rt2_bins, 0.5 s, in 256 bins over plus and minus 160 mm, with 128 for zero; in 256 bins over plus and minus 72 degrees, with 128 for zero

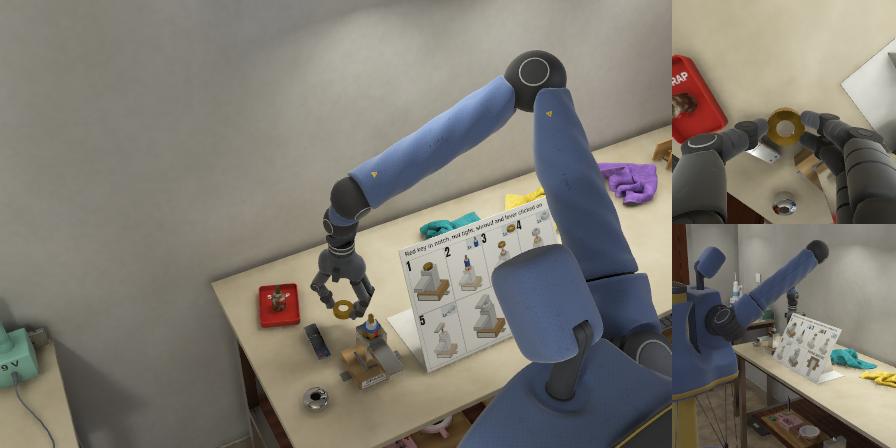R 676 -31 78, 0 0 -100, -80 -59 0, 39, tips 0 -31 176, 15 30 178, -15 31 178. Camera -303 623 1316, 64 -42 -64, -56 -83 -2

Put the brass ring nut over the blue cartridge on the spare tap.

0 100 132 188 128 128 214 213 128 128 128 128 128 128 128 128 128
